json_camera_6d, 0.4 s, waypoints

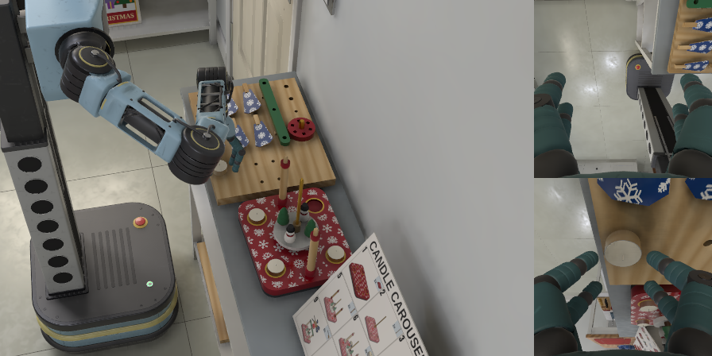R -113 -29 1885, 6 88 47, 97 -16 19, 47, tips 19 -32 131, 19 31 131, -19 32 131, -19 -32 131. L -155 -560 1995, -4 65 76, 23 75 -63, 112, tips 19 66 131, 19 -66 131, -19 -66 131, -19 66 131. Base. Camera 1475, 4 -65 -76
{"right": {"position": [-0.113, -0.029, 1.885], "rotation": [-0.241, -0.446, 0.862, 0.969, -0.161, 0.187], "gripper": 0.047, "thumb": [0.019, -0.032, 0.131], "index": [0.019, 0.031, 0.131], "middle": [-0.019, 0.032, 0.131], "ring": [-0.019, -0.032, 0.131]}, "left": {"position": [-0.155, -0.560, 1.995], "rotation": [0.973, -0.147, 0.176, 0.226, 0.745, -0.627], "gripper": 0.112, "thumb": [0.019, 0.066, 0.131], "index": [0.019, -0.066, 0.131], "middle": [-0.019, -0.066, 0.131], "ring": [-0.019, 0.066, 0.131]}, "base": [0.000, 0.000, 0.000]}

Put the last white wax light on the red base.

{"right": {"position": [-0.114, -0.025, 1.891], "rotation": [-0.241, -0.447, 0.861, 0.969, -0.163, 0.187], "gripper": 0.048, "thumb": [0.019, -0.032, 0.131], "index": [0.019, 0.032, 0.131], "middle": [-0.019, 0.032, 0.131], "ring": [-0.019, -0.032, 0.131]}, "left": {"position": [-0.155, -0.560, 1.995], "rotation": [0.973, -0.148, 0.175, 0.226, 0.745, -0.628], "gripper": 0.112, "thumb": [0.019, 0.066, 0.131], "index": [0.019, -0.066, 0.131], "middle": [-0.019, -0.066, 0.131], "ring": [-0.019, 0.066, 0.131]}, "base": [0.000, 0.000, 0.000]}
